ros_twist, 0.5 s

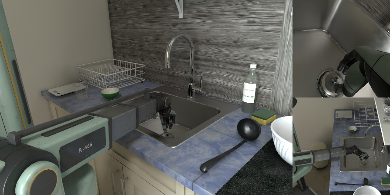R 368 723 52, 0 0 -100, 40 92 0, 33, tips 14 23 124, 24 71 125, 6 71 125, -10 41 60. Camera 340 -344 637, -6 93 -35, 100 5 -6

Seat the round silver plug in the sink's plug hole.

twist: {linear: {x: -0.054, y: -0.126, z: 0.202}, angular: {x: 0.27, y: -0.13, z: 0.00}}
gripper: {position: 0.044}
thumb: {thumb_x: 0.000, thumb_y: -0.004, thumb_z: 0.000}
index: {index_x: 0.001, index_y: 0.003, index_z: 0.000}
middle: {middle_x: 0.000, middle_y: 0.004, middle_z: 0.000}
ring: {ring_x: 0.000, ring_y: -0.002, ring_z: 0.007}
